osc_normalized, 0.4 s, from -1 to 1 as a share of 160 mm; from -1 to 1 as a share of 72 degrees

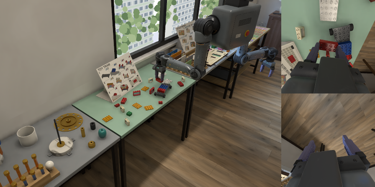R -55 -603 77, 0 0 -100, -97 26 0, 94. L 397 298 98, 0 0 -100, -99 -11 0, 57. Base. Camera -960 1433 1080, 69 -48 -54, -57 -82 0

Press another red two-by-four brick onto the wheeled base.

[0.000, 0.000, 0.000, 0.000, 0.000, 0.000, -1.00, -0.284, -0.171, -0.080, 0.001, 0.004, 0.282, 0.00, 0.000, 0.000, 0.000]
